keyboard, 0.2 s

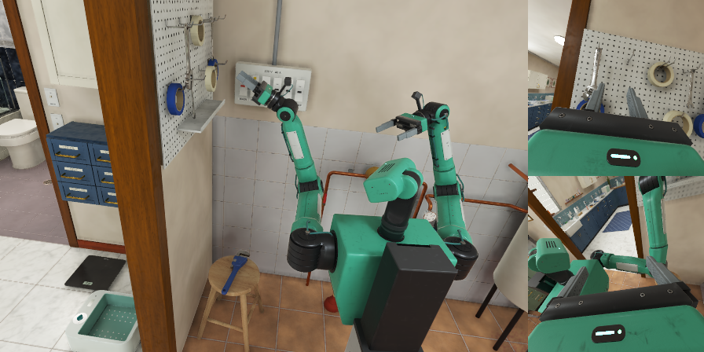R 494 404 1123, -88 34 -34, -31 13 94, 110. L -60 258 1197, -85 -52 10, 11 0 99, 42. Camera 1837, 4 48 87, 100 -8 0

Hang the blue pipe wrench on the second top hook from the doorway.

R> a1 w1 L> a6 f29 w13 i3 q2 l3
